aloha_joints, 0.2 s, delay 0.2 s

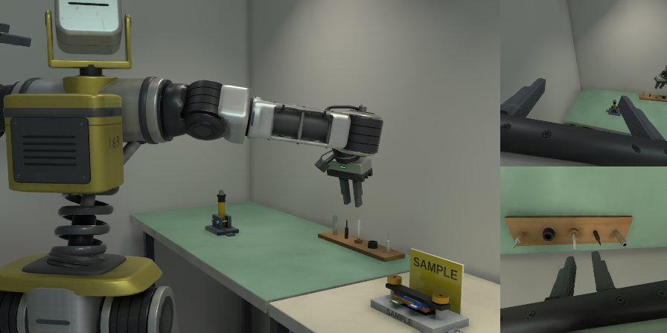R joints 50 76 -50 87 -109 76 -133, 468 -517 927, 27 -14 -95, 60 79 6, 25. L joints 36 66 53 133 -70 88 3, 266 295 1347, 84 -54 -8, -53 -77 -34, 110. Torso joints 417. Base. Camera -925 -449 1188, 98 14 -12, 15 -99 0
[0.636, 1.159, 0.920, 2.317, -1.228, 1.539, 0.052, 1.00, 0.870, 1.332, -0.867, 1.524, -1.902, 1.328, -2.327, 0.23, 0.417, 0.000, 0.000, 0.000]

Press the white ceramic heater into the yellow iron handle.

[0.636, 1.159, 0.920, 2.317, -1.228, 1.539, 0.052, 1.00, 0.840, 1.342, -0.892, 1.549, -2.002, 1.264, -2.305, 0.23, 0.417, 0.000, 0.000, 0.000]
